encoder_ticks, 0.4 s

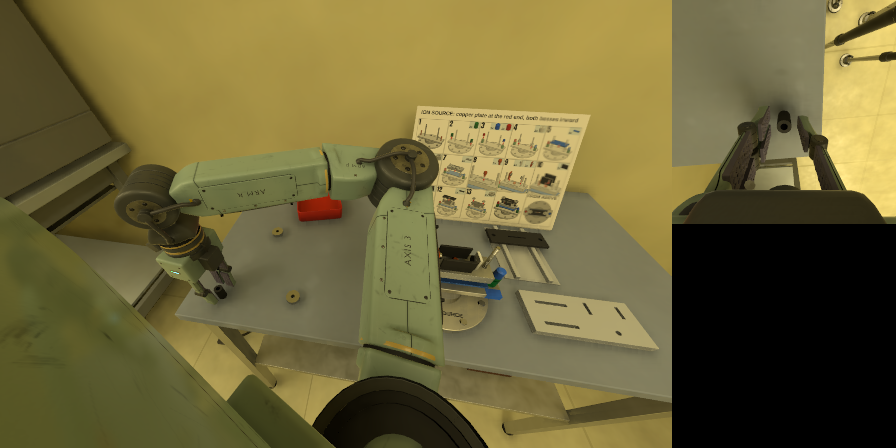R joints -17 105 -80 121 -72 90 31, 298 395 884, 0 0 -100, -95 -31 0, 35. Torso joints 598. Base. Head 33 45. Camera 224 44 1330, 59 39 -71, 55 -84 0
1859,3246,1136,3423,1230,3072,2396,35,598,0,0,2048,2425,2560

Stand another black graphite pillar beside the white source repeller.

1859,3247,1136,3423,1230,3072,2395,12,598,0,0,2048,2423,2560
